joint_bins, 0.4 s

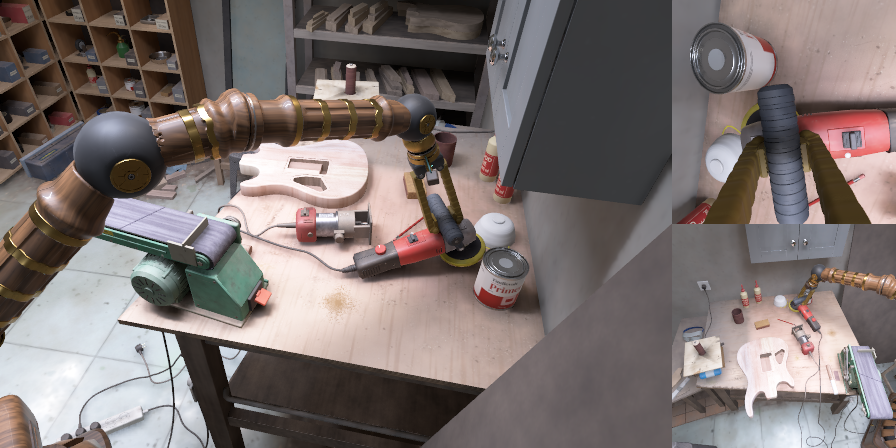R joints 4 47 56 -8 56 111, 1223 -117 159, 36 -14 -92, -86 34 -38, 38. Camera 501 -690 908, 43 62 -66, 83 -55 2

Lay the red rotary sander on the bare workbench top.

129 138 112 134 144 122 50
